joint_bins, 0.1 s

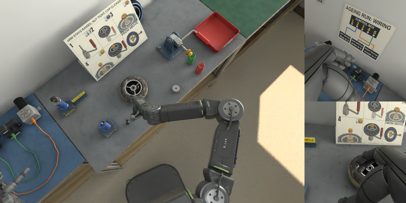R joints 90 47 -99 118 -134 55 -74, 533 -74 166, 7 47 -88, 99 -17 -2, 58, tips 13 4 104, 20 75 105, 5 74 105, -8 34 56, -18 33 49. L joints 47 116 -19 142 68 -66 143, 415 369 418, 79 -29 -54, -32 -95 5, 81, tips 13 10 103, 18 -89 104, 3 -89 105, -11 -90 102, -24 -88 86. Torso joints 705. Base. Camera 247 -73 1125, 27 -11 -96, -41 -91 -1

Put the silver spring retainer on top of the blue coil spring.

128 137 127 127 130 127 122 183 128 128 128 128 128 128 128 128 128 128 128 128 128 128 128 128 128 128 128 128 128 128 255 128 128 128 128 128 128 128 128 128 128 128 128 128 128 128 128 128 128 128
